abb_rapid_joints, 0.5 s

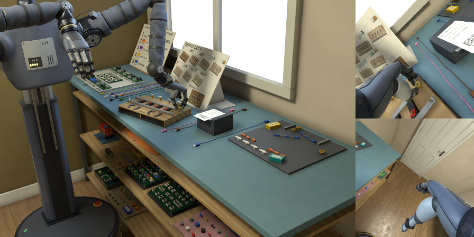R joints 113 8 -86 108 78 -96 99, 434 73 1168, 0 0 -100, 100 0 0, 96, tips 15 -12 123, 21 106 124, 4 106 125, -13 107 122, -28 104 102. L joints -30 119 -34 126 -142 55 -19, 264 549 863, -1 0 -100, -5 -100 0, 10, tips 9 -33 124, 24 -61 126, 6 -57 125, -10 -43 56, -22 -42 51. Torso joints 726. Base. Camera 1737 -335 1544, -79 47 -40, 53 85 -5
T_ROB_R: MoveAbsJ [113.2,7.8,-85.9,108.3,77.7,-96.3,99.3], vmax, fine, tool0;
T_ROB_R: g_MoveTo 96.0;
T_ROB_R: Set_thumb [14.9,-12.1,123.1];
T_ROB_R: Set_index [21.1,105.7,124.2];
T_ROB_R: Set_middle [3.9,106.3,125.3];
T_ROB_R: Set_ring [-12.6,106.7,121.6];
T_ROB_R: Set_little [-28.2,104.4,102.2];
T_ROB_L: MoveAbsJ [-30.2,119.0,-33.7,125.8,-142.5,55.4,-18.7], vmax, fine, tool0;
T_ROB_L: g_MoveTo 10.1;
T_ROB_L: Set_thumb [9.1,-33.5,123.6];
T_ROB_L: Set_index [24.1,-60.6,126.0];
T_ROB_L: Set_middle [6.1,-56.6,124.5];
T_ROB_L: Set_ring [-10.3,-43.2,56.1];
T_ROB_L: Set_little [-21.9,-41.7,50.8];
Set_torso [725.9];
Set_base [0.0,0.0,0.0];

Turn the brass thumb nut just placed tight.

T_ROB_R: MoveAbsJ [113.2,7.8,-85.8,108.3,77.7,-96.3,99.3], vmax, fine, tool0;
T_ROB_R: Set_thumb [14.9,-12.0,123.1];
T_ROB_L: MoveAbsJ [-30.1,119.0,-33.6,125.7,-142.5,55.2,-18.7], vmax, fine, tool0;
T_ROB_L: g_MoveTo 30.4;
T_ROB_L: Set_thumb [12.6,-22.8,123.6];
T_ROB_L: Set_index [24.6,-69.4,124.9];
T_ROB_L: Set_middle [6.0,-70.9,124.5];
T_ROB_L: Set_ring [-10.3,-41.7,59.1];
T_ROB_L: Set_little [-21.9,-40.2,54.3];
Set_base [-0.2,0.0,0.0];
